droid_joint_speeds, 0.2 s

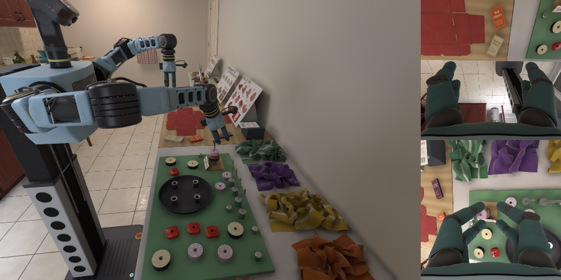R joints 104 31 -107 84 -85 55 -35, 612 -76 1062, 37 27 -89, 3 -96 -28, 19, tips 19 -17 131, 19 17 131, -19 17 131, -19 -18 131. L joints 144 68 -124 114 113 -98 131, 402 305 1170, 0 0 -100, 0 -100 0, 112, tips 19 66 131, 19 -66 131, -19 -66 131, -19 66 131. Torso joints 759. Base. Camera 455 -787 1444, 13 87 -48, 99 -14 2

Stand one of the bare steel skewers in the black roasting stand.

[-0.10, 0.05, 0.17, -0.04, -0.78, 0.54, 0.32, 0.84, 0.000, 0.000, 0.000, 0.000, 0.000, 0.000, 0.000, 0.000, 0.000, 0.000, 0.000, 0.000, 0.00, 0.00, 0.00, 0.00, 0.00, 0.00, 0.00, 0.00, 0.000, 0.000, 0.000, 0.000, 0.000, 0.000, 0.000, 0.000, 0.000, 0.000, 0.000, 0.000, 0.000, 0.000, 0.000, 0.00]
